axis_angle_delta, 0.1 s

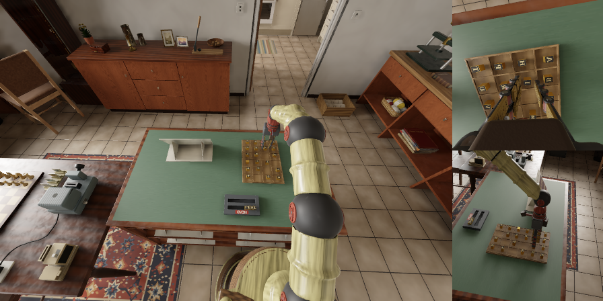R 789 113 59, 0 0 -100, 9 -100 0, 32. Base. Camera 53 210 943, 58 14 -81, 23 -97 0

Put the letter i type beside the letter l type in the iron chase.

position: 0.0 0.1 -1.1; rotation: -0.09 0.04 0.99 0.5
base: 0.0 0.0 0.0
